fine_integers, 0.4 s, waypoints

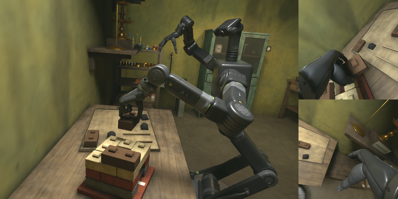R 406 -162 1241, 0 0 -100, 100 0 0, 96, tips 15 -12 123, 21 106 124, 4 106 125, -13 107 122, -28 104 102. L 445 528 1007, 0 0 -100, -100 3 0, 33, tips 15 -14 125, 15 -80 125, 7 -45 63, -10 -43 56, -22 -42 51. Base. Camera 234 1209 1324, 19 -93 -31, -97 -22 8
40560,-16223,124055,-22216,-22206,25,9600,1498,-1203,12307,2110,10564,12424,396,10632,12533,-1253,10668,12163,-2814,10436,10223,44501,52750,100713,-21827,22579,-57,3327,1480,-1395,12456,1458,-7956,12543,653,-4488,6275,-1008,-4252,5612,-2182,-4189,5101,0,0,0

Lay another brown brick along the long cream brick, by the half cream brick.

40531,-16226,124057,-22216,-22206,22,9600,1492,-1200,12307,2113,10562,12425,393,10631,12533,-1256,10666,12164,-2816,10434,10224,38779,59879,101836,-21326,23162,-1,1807,1608,-3636,11996,1716,-5670,12096,653,-4462,6299,-1046,-4209,5563,-2119,-4115,5121,2,6,2
